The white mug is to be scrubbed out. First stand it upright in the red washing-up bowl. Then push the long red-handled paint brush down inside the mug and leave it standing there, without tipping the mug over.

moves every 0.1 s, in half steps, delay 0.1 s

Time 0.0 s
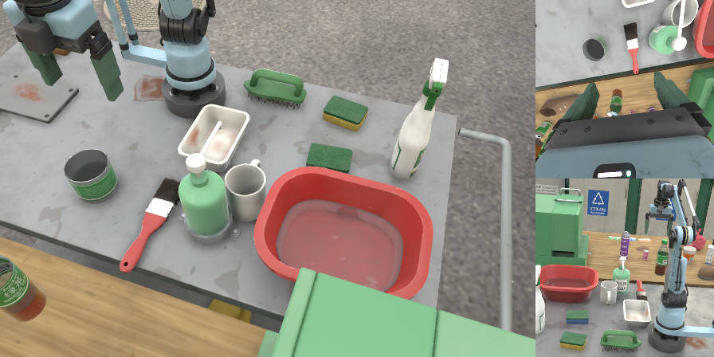C553 R433601372500600500594500467094

hold
R517506498499506502500
R544514496497516500500
R570522493494526501500
R589528492493532502500
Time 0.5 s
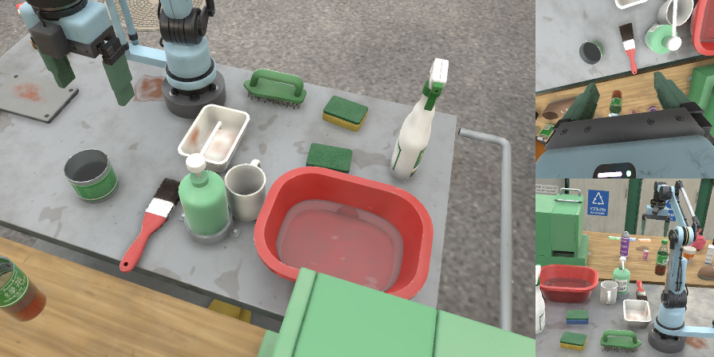C553 R441604371499600498591500458094

R599530490492536504500
R601532489494538505500
R600532491494538505500
R599534493494538505500
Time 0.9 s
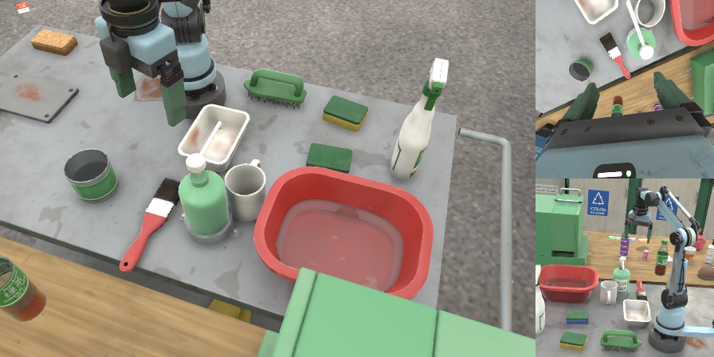C553 R462610369494600494576501436094

R596538493494538505500
R592540495494540505500
R587546498494538505500
R583552500494538505500
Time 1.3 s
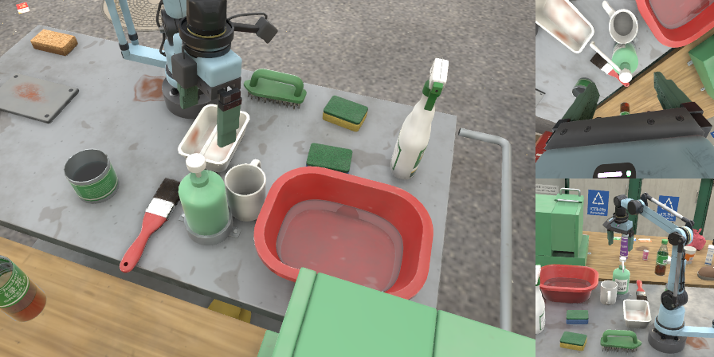C553 R481619368487599492556500417094

R566564505495538506500
R549578512497538508500
R521590519498534506500
R493598522498528506500
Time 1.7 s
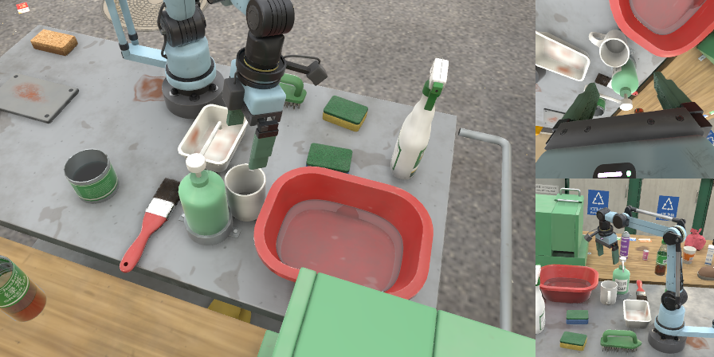C553 R491632370481598493535500407094

R477600523498522506500
R475598519499514504500
R483568512499508502500
R492532504
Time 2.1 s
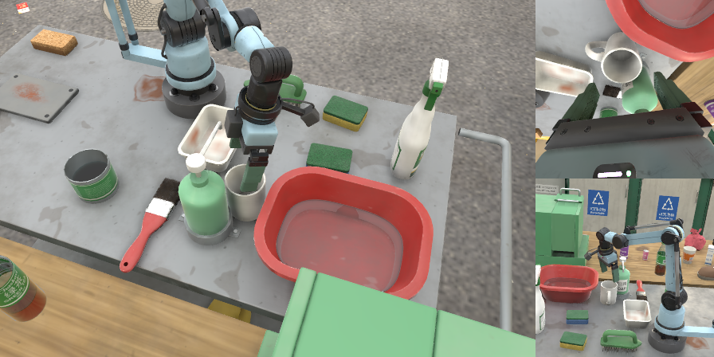C553 R487653374476597494522500402094

hold
hold
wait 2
R500524500
R500550500
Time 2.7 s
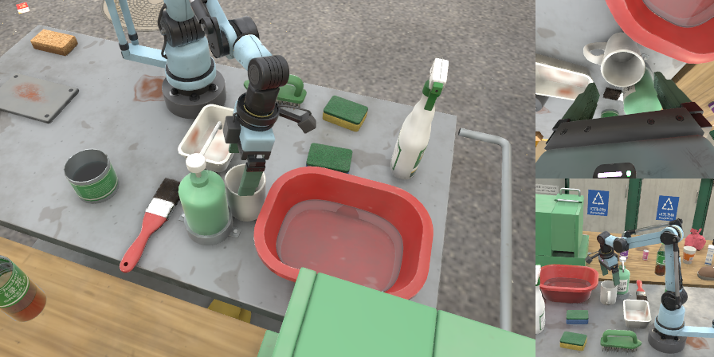C553 R487655374476597494521500402094

R500554500
R499542502
R500532500
R500524500
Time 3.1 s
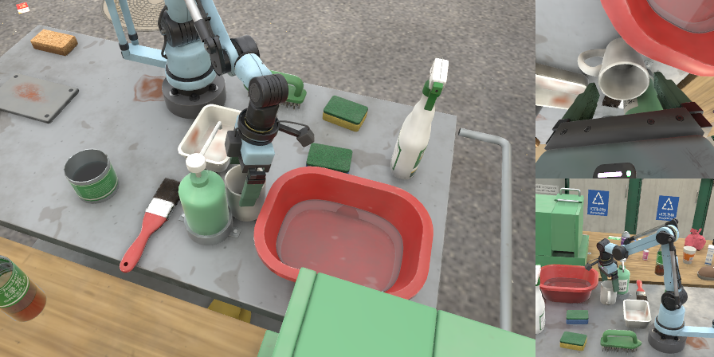C553 R487665374476597494521500402094

R500518500
R500514500
R500508500
hold
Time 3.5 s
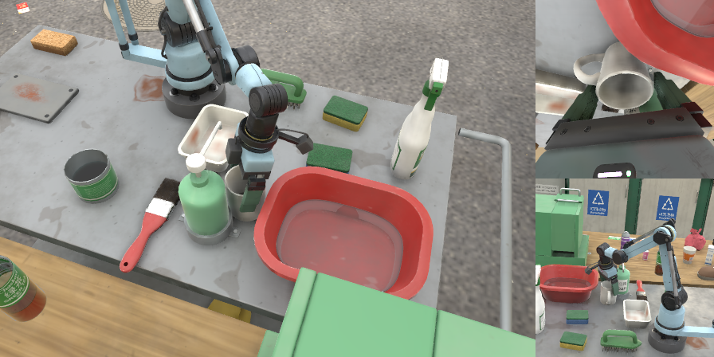C553 R487668374476597494521500402094

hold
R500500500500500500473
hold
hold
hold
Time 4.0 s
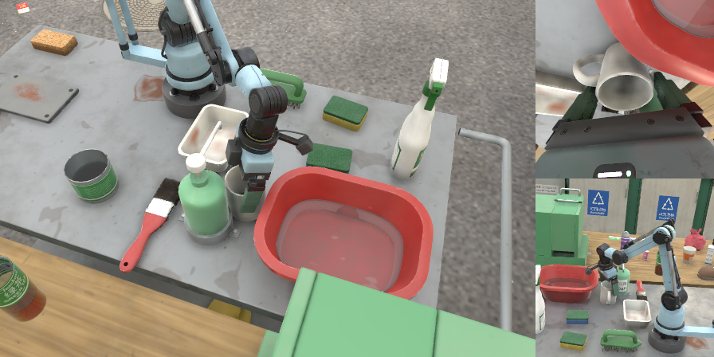C553 R487669374476597494521500402082

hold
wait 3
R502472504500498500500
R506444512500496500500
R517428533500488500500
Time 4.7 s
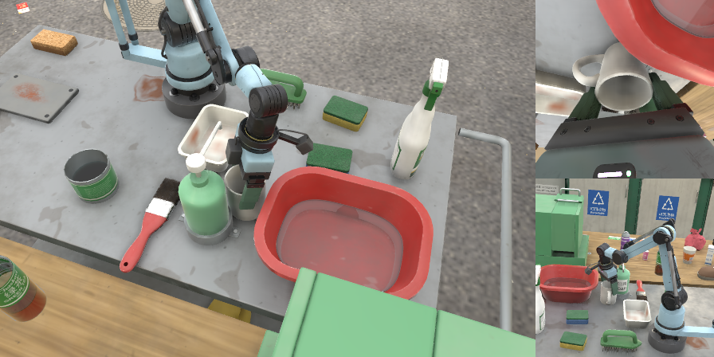C553 R487665375476597494522500403080

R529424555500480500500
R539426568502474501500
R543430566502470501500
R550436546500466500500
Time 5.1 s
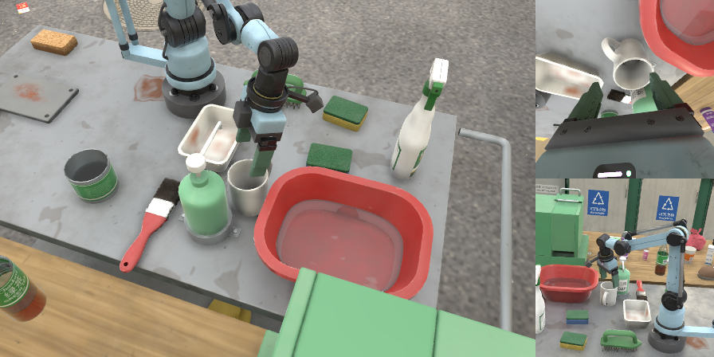C553 R493650386477597491536500407081

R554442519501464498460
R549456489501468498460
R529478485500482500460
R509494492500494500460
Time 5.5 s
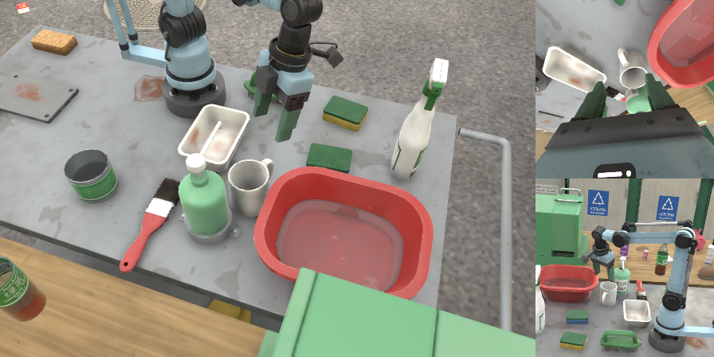C553 R503639388480597486557500418067

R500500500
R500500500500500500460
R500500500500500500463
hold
